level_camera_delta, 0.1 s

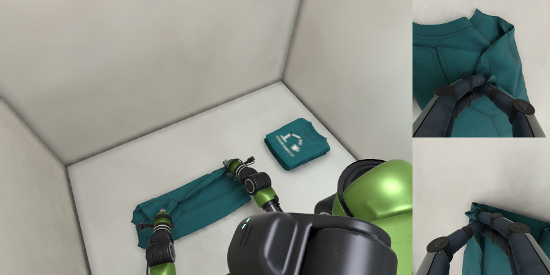R 61 1072 579, -21 88 43, 59 46 -66, 0, tips 0 -6 144, 12 4 146, -12 4 146. L -214 1068 360, -21 88 43, 8 -42 90, 0, tips 0 6 145, 12 -3 147, -12 -3 146. Base. Camera 1107, -3 82 58, 100 4 0

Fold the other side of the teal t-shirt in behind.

R502503495505501502500t500530479i500475485m500475485 L503504493505500502501t500468478i500527484m500525485 B500500500
